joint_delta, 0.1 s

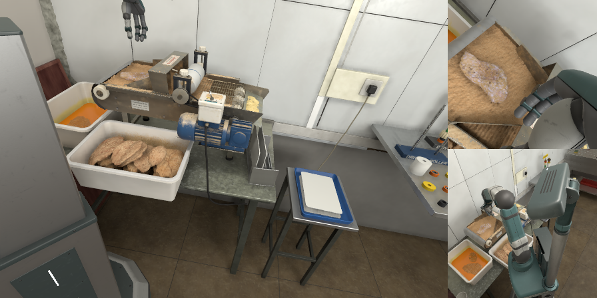R joints 73 14 106 41 -19, 208 -462 1237, -27 21 -94, 52 -79 -33, 39, tips 16 20 124, 21 74 126, 4 74 125. Torso joints 815. Base. Camera -619 -56 1465, 53 -60 -60, -68 -72 12

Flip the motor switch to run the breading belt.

R519477512514544501t500500500i500500500m500500500 B500500500
